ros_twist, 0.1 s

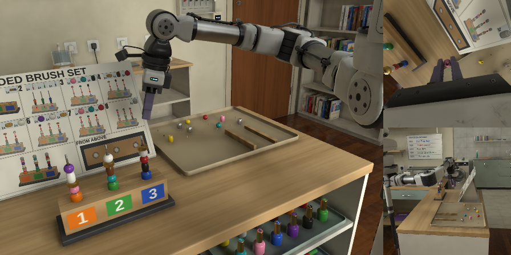R 686 267 159, 11 22 -97, 93 -36 2, 18. Base. Camera -18 516 426, 81 -44 -39, -49 -87 -3

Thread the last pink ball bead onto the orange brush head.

twist: {linear: {x: -0.146, y: 0.144, z: 0.100}, angular: {x: 0.00, y: -0.02, z: -0.35}}
gripper: {position: 0.013}
cmd_vel: {linear: {x: 0.000, y: 0.000}, angular: {z: 0.00}}
